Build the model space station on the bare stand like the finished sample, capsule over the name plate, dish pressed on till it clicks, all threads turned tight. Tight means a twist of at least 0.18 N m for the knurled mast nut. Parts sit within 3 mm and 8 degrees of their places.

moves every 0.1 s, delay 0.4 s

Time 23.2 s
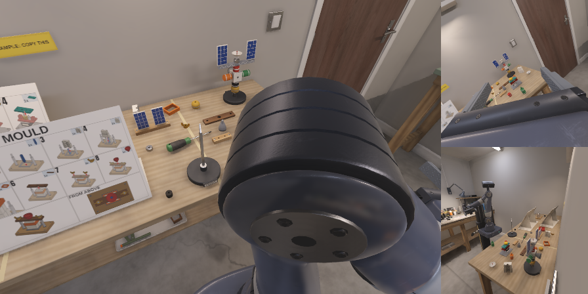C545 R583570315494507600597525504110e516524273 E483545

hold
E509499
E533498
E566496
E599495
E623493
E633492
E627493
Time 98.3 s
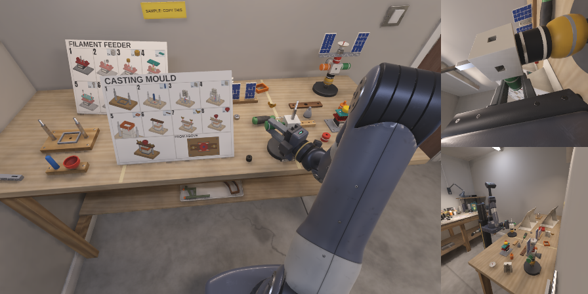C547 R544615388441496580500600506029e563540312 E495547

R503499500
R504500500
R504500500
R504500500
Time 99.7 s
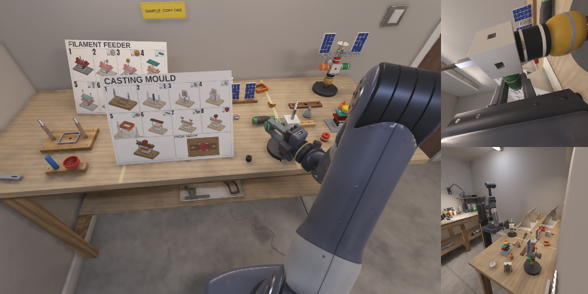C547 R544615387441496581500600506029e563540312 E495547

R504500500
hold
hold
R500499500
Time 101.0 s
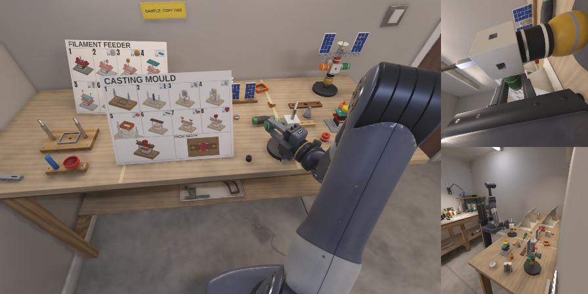C547 R544615388441496580500600506029e563540312 E495547

hold
R500501500
R497502500
R497502500
hold
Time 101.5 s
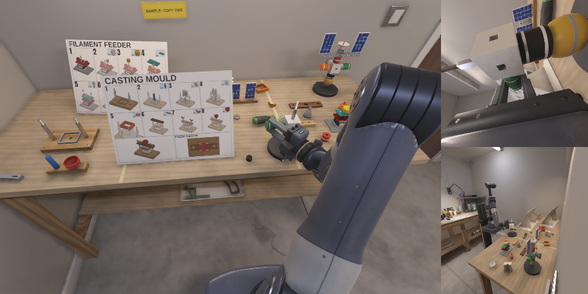C547 R544615388440496580500600506029e564540312 E495547

R501500499
R503500499
R505499500
R504499500
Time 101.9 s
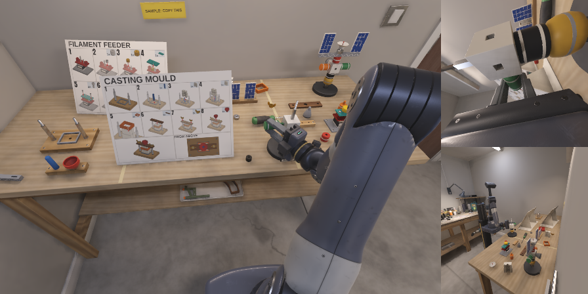C547 R543616388441496580500600506029e563541313 E495547

R503500500
hold
hold
R503500500
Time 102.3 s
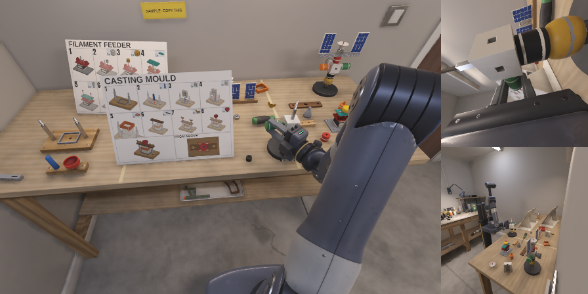C547 R545616388441496581500600506029e564541312 E495547

R506499500500501500500
R508499501
R508499501500501501500
R505499501
R502499500
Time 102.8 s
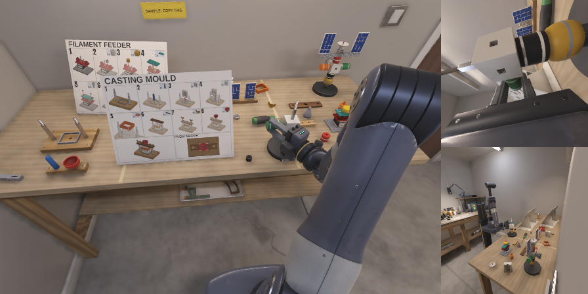C547 R546616388441496580501600506029e565541312 E495547

hold
hold
hold
R500499500500500500513
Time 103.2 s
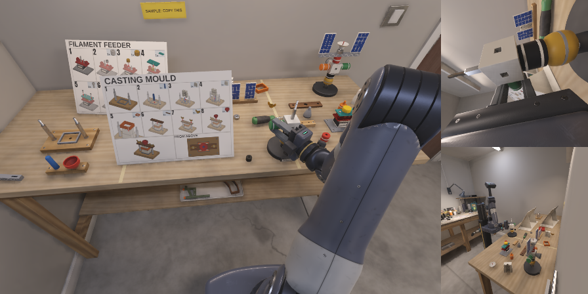C547 R548615388442495581500600506029e565541312 E495547

hold
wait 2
R501500498
R506500490
R512500480
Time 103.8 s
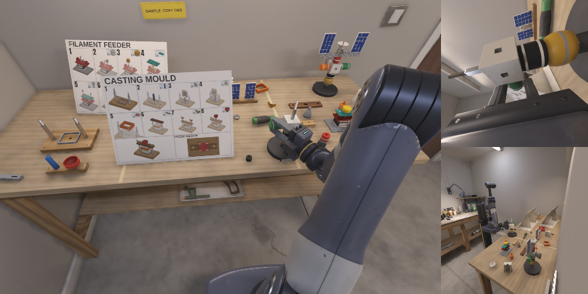C547 R548615388442495581500600506042e565541312 E495547

R517495472
R519491470
R516488477
R510489486
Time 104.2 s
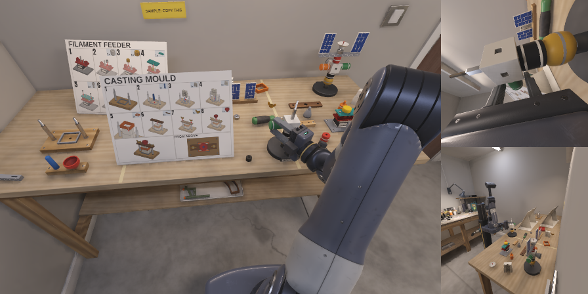C547 R550615384442495581500600506042e567541310 E495547

R504493493
hold
hold
R511495497501503499500
